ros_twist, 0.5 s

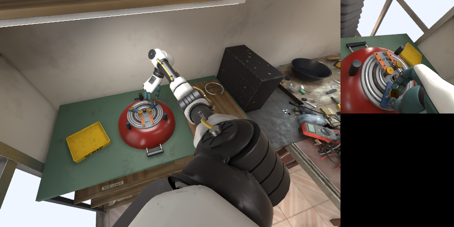R 471 -449 156, 0 0 -100, 16 99 0, 16, tips 15 32 124, 24 62 125, 6 63 125, -10 42 56, -22 42 51. Base. Head -51 51. Camera 40 -65 732, 40 -49 -78, -78 -63 0

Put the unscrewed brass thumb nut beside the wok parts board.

twist: {linear: {x: -0.009, y: -0.091, z: 0.028}, angular: {x: 0.00, y: 0.00, z: -0.72}}
gripper: {position: 0.001}
thumb: {thumb_x: 0.000, thumb_y: 0.000, thumb_z: 0.000}
index: {index_x: 0.000, index_y: 0.000, index_z: 0.000}
middle: {middle_x: 0.000, middle_y: 0.000, middle_z: 0.000}
ring: {ring_x: 0.000, ring_y: 0.000, ring_z: 0.000}
little: {little_x: 0.000, little_y: 0.000, little_z: 0.000}
cmd_vel: {linear: {x: 0.000, y: 0.000}, angular: {z: 0.000}}
head: {pan: 0.00, tilt: 0.00}
